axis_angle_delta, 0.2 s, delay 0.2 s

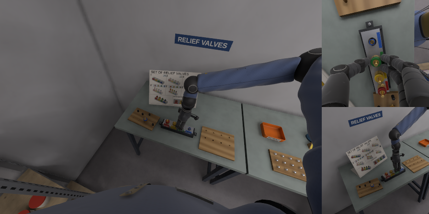R 602 -95 77, 1 0 -100, -88 47 0, 28, tips 0 -26 177, 15 24 178, -15 25 178. Base. Camera 134 4 822, 63 8 -77, 12 -99 0

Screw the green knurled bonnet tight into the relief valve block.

position: 0.1 0.1 -0.3; rotation: -0.01 0.00 1.00 46.3; gripper: 2.8; thumb: 0.0 0.0 0.0; index: 0.0 0.1 0.0; middle: 0.0 0.0 0.0
